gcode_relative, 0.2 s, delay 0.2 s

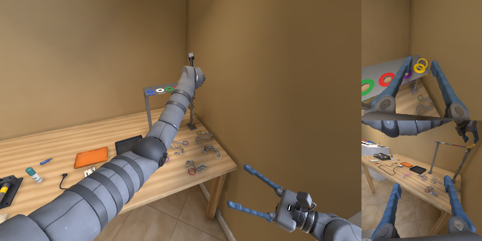R 430 -121 219, 45 88 -12, 86 -39 33, 124. L 918 99 397, 93 2 -36, 2 -100 0, 55. Camera 106 17 702, 79 16 -59, 20 -98 0

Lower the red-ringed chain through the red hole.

T2 G91 G1 X-39.9 Y-3.7 Z-29.7 A-0.1 B1.9 C1.0 S74.8
